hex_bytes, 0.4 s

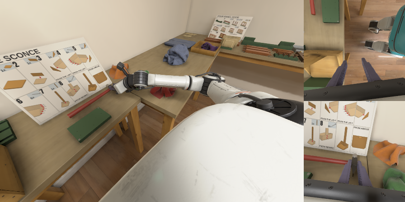R -232 372 494, -72 51 48, 56 1 83, 21. L -319 210 -32, 0 100 0, 90 0 -43, 52. Base. Head -45 45. Camera 422, 0 71 71, 100 0 0

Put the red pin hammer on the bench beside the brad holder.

78080185F7E37FE813FFF800800800800800800976800800800800800
